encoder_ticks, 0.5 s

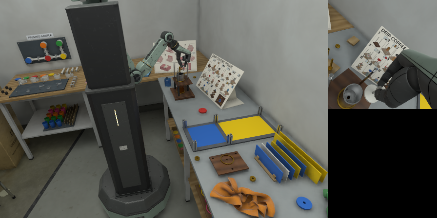R joints 68 14 118 -7 -95 8, 274 -504 266, 0 -1 -100, 18 -98 1, 0, tips 20 41 148, 22 67 150, 8 54 76, -13 52 67. Torso joints 726. Base. Camera -1233 -145 885, 83 -10 -54, -17 -98 -7
2824,2208,3390,1966,964,2144,0,20,41,148,22,67,150,8,54,76,-13,52,67,726,0,0,2048

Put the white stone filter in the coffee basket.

2770,2196,3384,1956,977,2168,0,22,52,145,24,56,146,8,54,76,-13,52,67,726,0,0,2048
